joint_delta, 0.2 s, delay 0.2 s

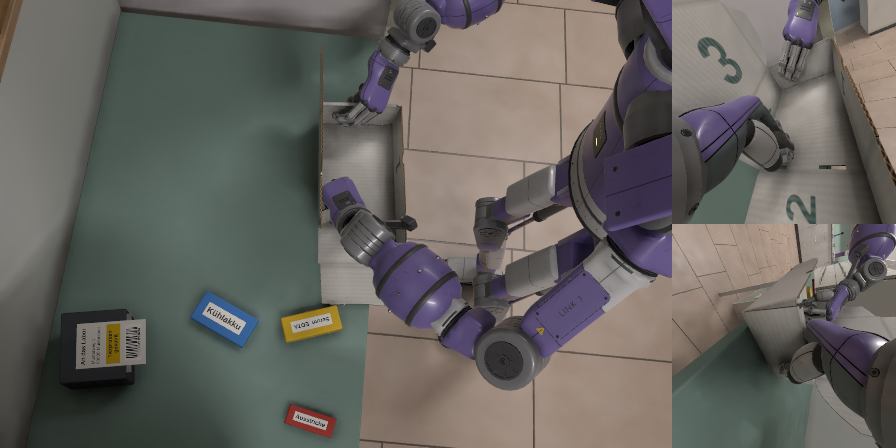R joints 22 44 -36 101 67 -36 -90, 445 -147 35, 67 3 -74, -8 100 -4, 4, tips 17 54 119, 21 73 125, 4 73 125, -12 73 121. L joints 43 36 -55 90 69 -45 -28, 429 58 17, -2 -13 -99, -49 87 -10, 0, tips 15 -34 122, 21 -46 124, 3 -46 124, -12 -46 121. Torso joints 520. Base. Camera 482 585 1354, -3 -35 -94, -100 -8 6

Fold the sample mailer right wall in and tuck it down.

R485497502511434516522496t503521487i500485496m500490497r500496499 L493495496481505507487500t504469486i497519490m503509496r501504498 T499 B500500500
